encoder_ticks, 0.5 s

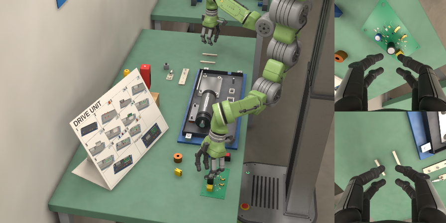R joints 21 -25 62 76 120 148 33, 414 -324 120, 0 0 -100, 41 91 0, 21, tips 19 -19 146, 18 19 147, -18 19 147, -18 -19 147. L joints 61 -3 25 88 142 122 30, 311 573 71, 17 15 -97, -67 74 0, 30, tips 18 23 147, 18 -23 147, -18 -23 147, -18 23 147. Torso joints 816. Base. Camera 201 1750 1246, 17 -78 -61, -98 -20 -2
2285,1769,2748,2912,3410,3732,2427,21,19,-19,146,18,19,147,-18,19,147,-18,-19,147,2741,2012,2337,3054,3669,3433,2394,30,18,23,147,18,-23,147,-18,-23,147,-18,23,147,816,0,0,2048

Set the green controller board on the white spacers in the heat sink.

2285,1768,2749,2912,3410,3732,2427,22,19,-19,146,18,19,146,-18,20,147,-18,-19,147,2742,2014,2321,3049,3685,3404,2411,31,18,24,147,18,-23,147,-18,-24,147,-18,23,147,816,0,0,2048
